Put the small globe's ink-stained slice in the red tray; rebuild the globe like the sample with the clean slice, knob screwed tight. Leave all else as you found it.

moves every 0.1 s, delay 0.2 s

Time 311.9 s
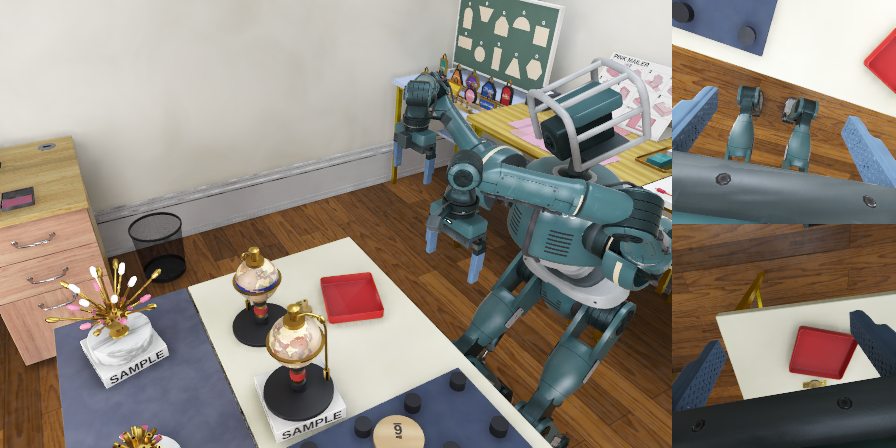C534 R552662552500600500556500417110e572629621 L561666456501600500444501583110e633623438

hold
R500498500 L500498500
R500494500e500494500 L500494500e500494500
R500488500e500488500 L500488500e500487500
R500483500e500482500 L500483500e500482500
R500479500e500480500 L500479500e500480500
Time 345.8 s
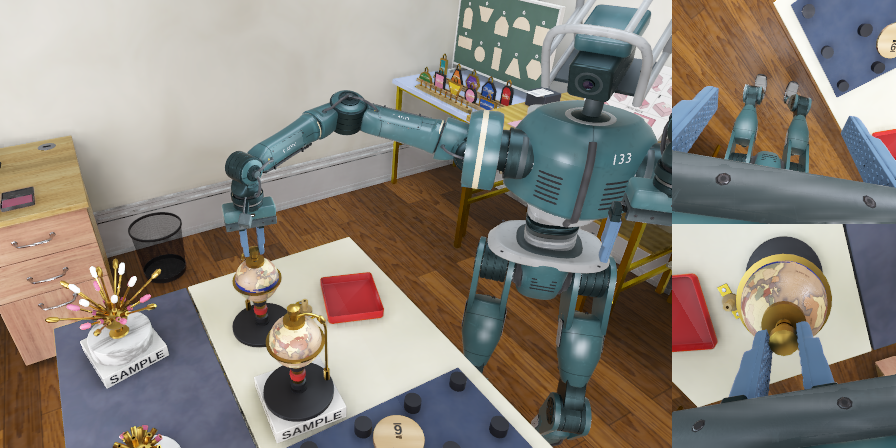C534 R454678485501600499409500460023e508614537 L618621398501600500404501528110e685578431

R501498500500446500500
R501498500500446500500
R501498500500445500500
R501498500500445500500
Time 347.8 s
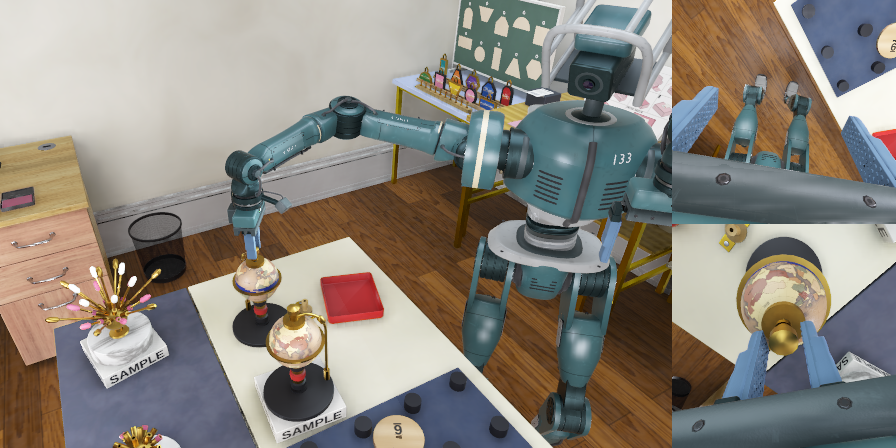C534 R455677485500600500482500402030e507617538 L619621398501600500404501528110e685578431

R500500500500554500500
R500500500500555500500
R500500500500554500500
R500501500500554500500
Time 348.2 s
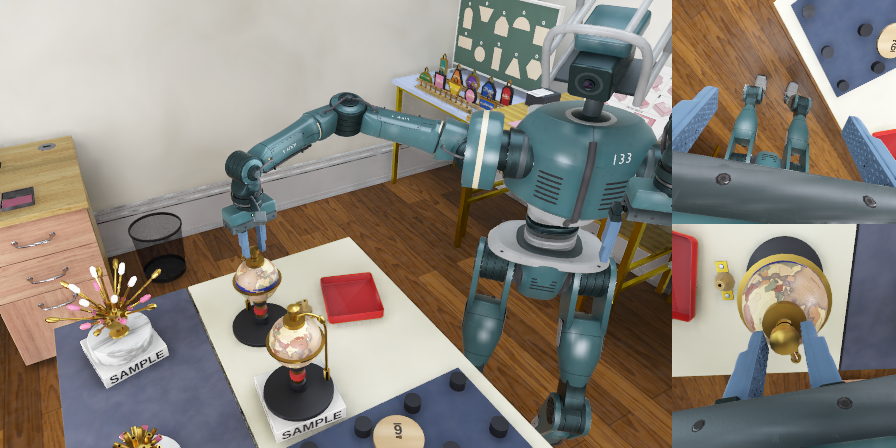C534 R455677485500600500416500446030e508614537 L618621398501600500404501528110e685578431

R500500500500554501500
R500500500500554501500
R500500499500554500500
R500500500500554500500
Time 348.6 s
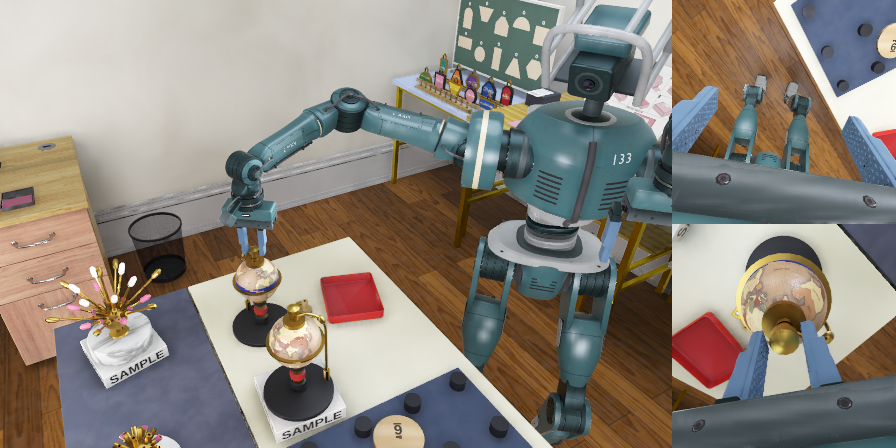C534 R455677485500600500403500525030e508611536 L618621398501600500404501528110e685578431

R499500500500554500500
R500500500500554500500
R500500500500554500500
R500500500500554500500
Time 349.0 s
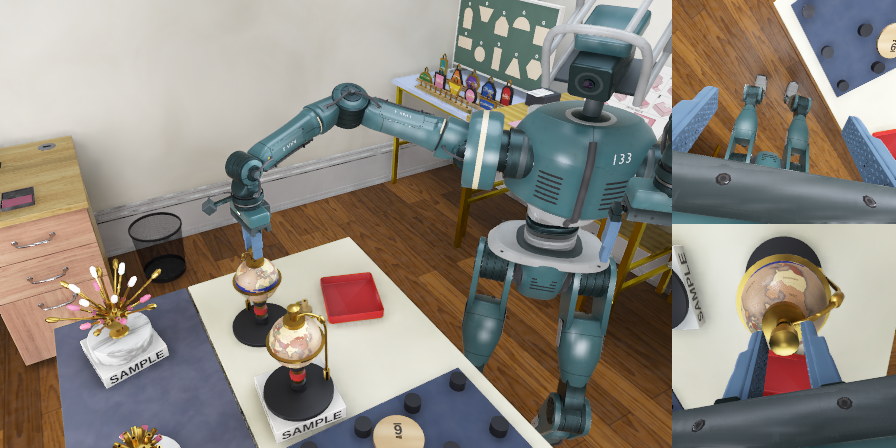C534 R455678485500600500453500588030e509608535 L619621398501600500404501528110e685578431

R500500500500554500500
R500500500500554500500
R500500500500554501500
R500500500500554501500
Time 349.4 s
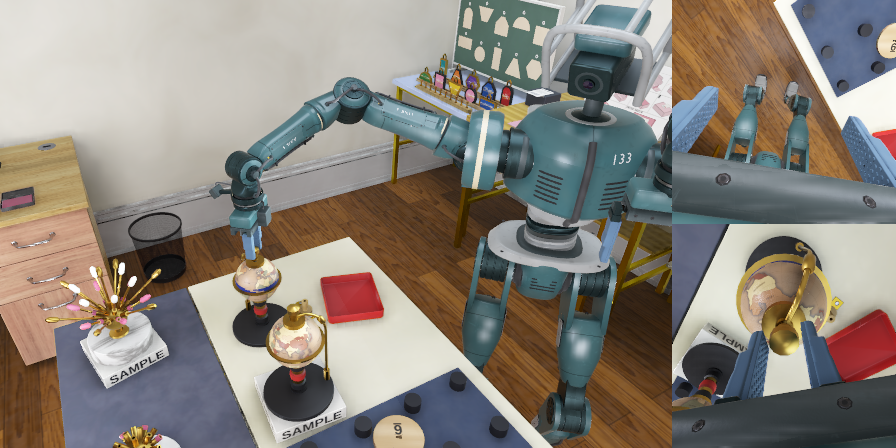C534 R455678485501600500533500595030e509604532 L618621398501600500404501528110e685578431

R500500500500554500500
R500500500500554500500
R500500500500554500500
R500500500500553500500
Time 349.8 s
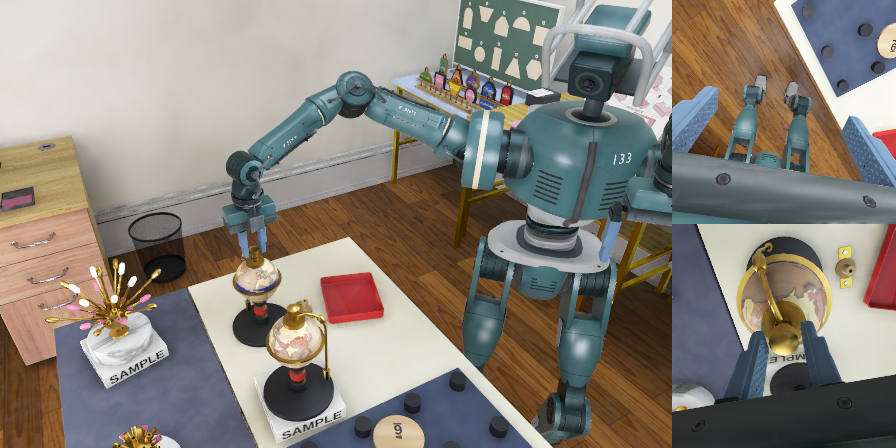C534 R455678485500600500592500540030e511600529 L619621398501600500404501528110e685578431

R500500501500553500500
R500500500499542500500
R500500500500520500500
R500500500500505500500
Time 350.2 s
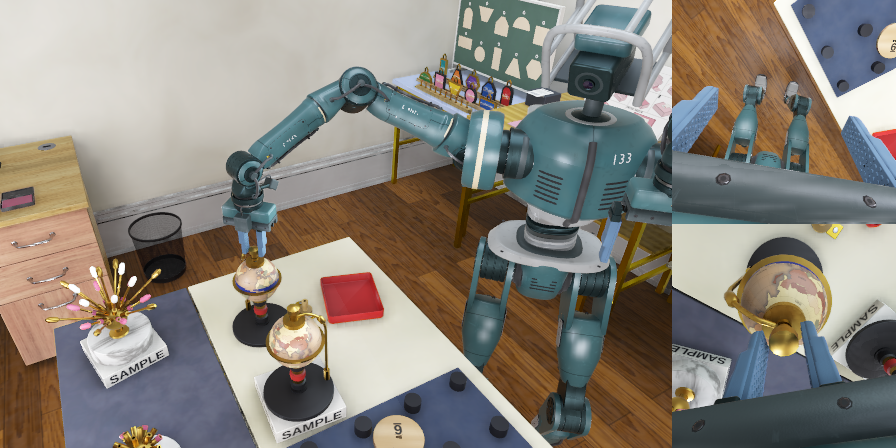C534 R455678485500600500593500463030e512595524 L618621398501600500404501528110e685578431

hold
R500500500500499500494
hold
R500500500500500500500
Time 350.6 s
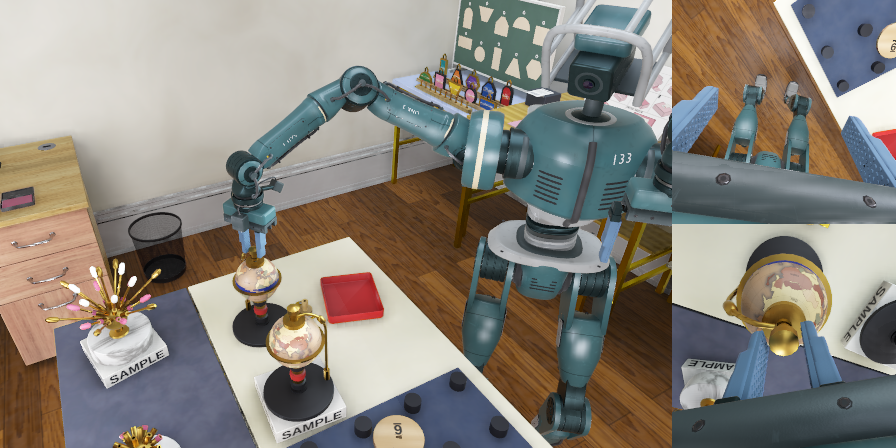C534 R455678485500600499588500453030e513594523 L618621398501600500404501528110e685578431

R500500500500500500494
hold
hold
R500500500500488500504
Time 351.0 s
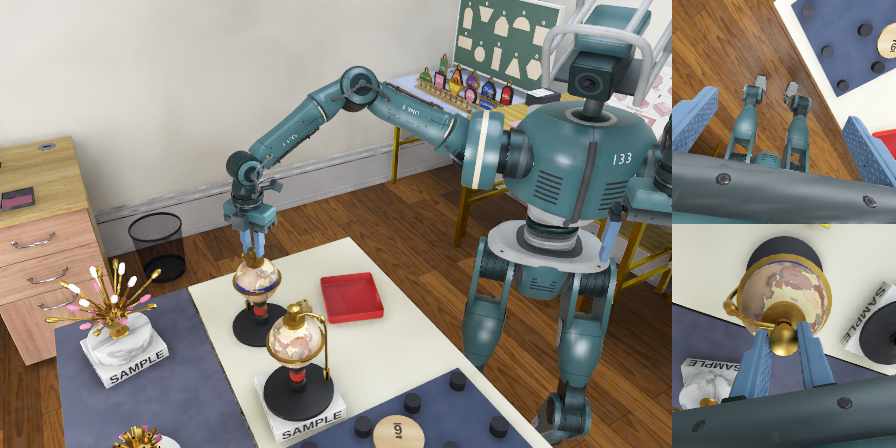C534 R455678485500600500589500454023e513594523 L618621398501600500404501528110e685578431

R500500500500466500500
R500500500500451500500
R500500500500447500500
R500500500500446500500
